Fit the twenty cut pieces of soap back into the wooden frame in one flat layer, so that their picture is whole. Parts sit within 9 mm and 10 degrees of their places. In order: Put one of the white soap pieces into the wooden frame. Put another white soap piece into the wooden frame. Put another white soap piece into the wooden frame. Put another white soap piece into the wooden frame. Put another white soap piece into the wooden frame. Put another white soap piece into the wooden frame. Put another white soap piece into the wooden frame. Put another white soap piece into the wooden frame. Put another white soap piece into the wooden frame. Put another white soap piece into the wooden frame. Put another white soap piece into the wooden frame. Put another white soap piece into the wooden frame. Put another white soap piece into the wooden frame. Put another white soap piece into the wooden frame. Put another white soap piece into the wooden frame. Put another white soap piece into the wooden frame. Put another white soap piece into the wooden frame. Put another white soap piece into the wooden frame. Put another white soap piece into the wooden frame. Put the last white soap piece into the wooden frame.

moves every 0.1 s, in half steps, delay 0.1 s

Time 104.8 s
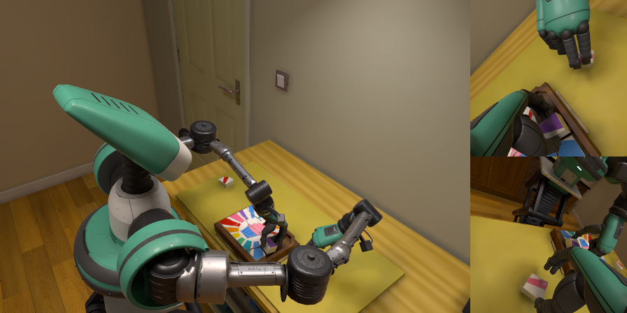C534 R563719430500600500400500510049t515515625i524579625m507579625r490540566l478539560e536657370 L525720450473595484418469452033t516477624i524429625m506430625r490458560l478460554e469656515

R498536499t500503500i500497500m500497500 L498508503t501496500m500502500
R498540499t500509500i500492500m500492500 L499504502t500499500i500501500m500501500
R500534500t500502500i500498500m500497500 Lt500501500i500499500m500499500
R500520500t500505499i500498499m500498499r500500498l501500499 Lt500501500i500498500
R500510500t500505499i500498499m500498499r500500497l501500497 L497498498t500502500i500498500m500498500
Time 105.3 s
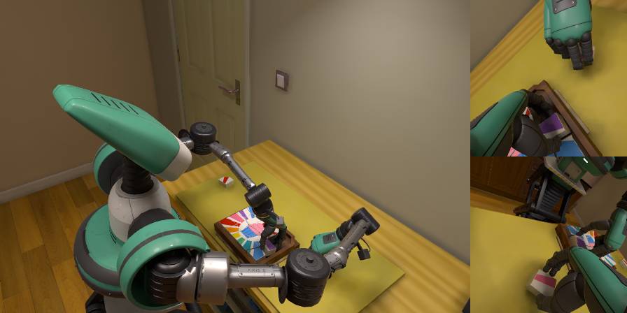C534 R563727430500600500400500510039t515520625i524574625m507574625r490540566l478539560e535661371 L525722450474595484418469452035t516479624i524429625m506429625r490458560l478460554e468657516

Ri500497500 L491498496t500502500i500497500m500497500
Rr500500497 L489498495t500505500i500495500m500494500r500500501l500500501
Rr500500497l500500498 L488498493r500501503l500500502
R500498500i500498500 L489498492t499503500m500496500r500501505l500500503
R499490502t500504500m500498500r500501498l500501498 L492498494
